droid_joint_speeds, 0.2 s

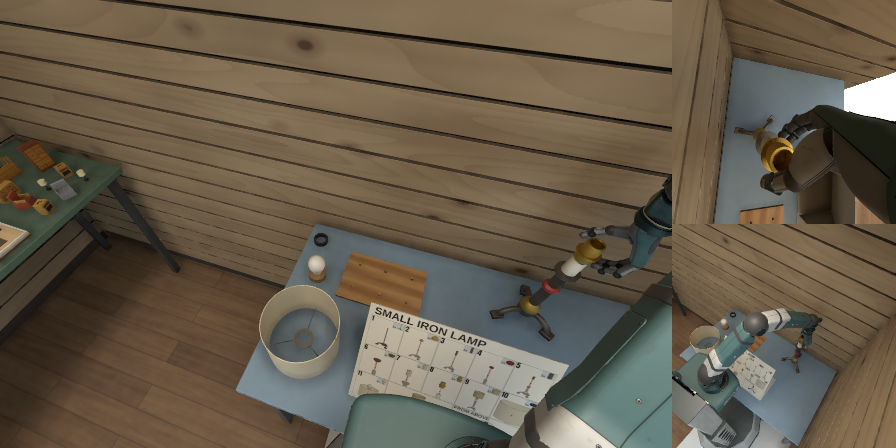R joints 27 37 84 60 101, 590 -232 1094, 36 48 -80, -49 -63 -60, 58, tips 15 10 124, 24 83 126, 7 84 126. Torso joints 742. Base. Camera 12 197 1693, 60 20 -78, 32 -95 0

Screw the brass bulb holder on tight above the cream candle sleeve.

[0.05, 0.21, -0.37, 0.14, -2.12, 0.39, 0.000, 0.000, 0.000, 0.000, 0.000, 0.000, 0.000, 0.000, 0.000, 0.000, 0.000, 0.000, 0.00]
